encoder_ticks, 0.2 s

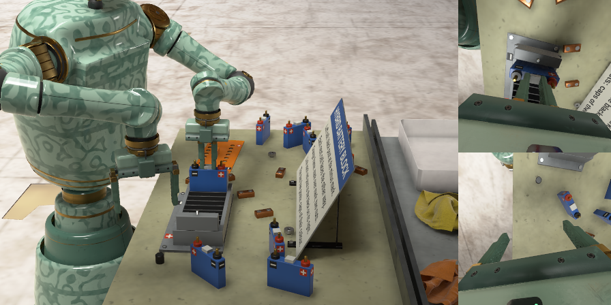R joints 123 64 -120 112 -112 92 -117, 461 -334 208, -1 1 -100, 72 70 0, 110. L joints 62 24 -69 120 113 -138 70, 377 68 126, -1 -1 -100, 92 39 -1, 19. Torso joints 258. Base. Camera 1271 -1441 875, -45 81 -38, 88 48 -2
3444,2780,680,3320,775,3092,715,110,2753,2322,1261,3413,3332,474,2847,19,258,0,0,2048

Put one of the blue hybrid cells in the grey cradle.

3444,2780,680,3321,774,3092,716,110,2711,2318,1269,3397,3278,484,2810,0,258,0,0,2048
